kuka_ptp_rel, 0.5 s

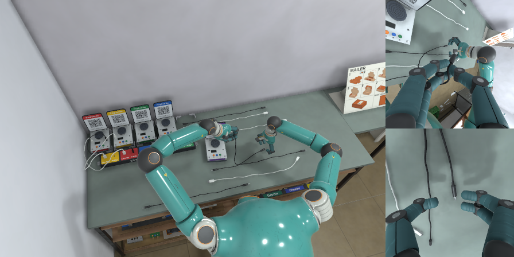R joints 76 64 -55 94 -99 90 -144, 523 -267 47, -1 0 -100, 99 17 -1, 38, tips 0 -28 130, 12 27 130, -12 27 131. L joints 140 61 -106 108 -48 32 -21, 487 -40 296, 18 -66 -73, 11 -72 68, 0, tips 0 4 144, 12 -9 146, -12 0 145. Torso joints 437. Base. Camera -216 316 1388, 58 -12 -80, -22 -98 -1

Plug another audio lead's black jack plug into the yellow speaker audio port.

R: PTP_REL {A1 -0.28, A2 -0.43, A3 -0.54, A4 -0.56, A5 -0.52, A6 -0.19, A7 -0.03}
L: PTP_REL {A1 -0.40, A2 0.24, A3 0.34, A4 -0.17, A5 0.30, A6 0.18, A7 -0.63}
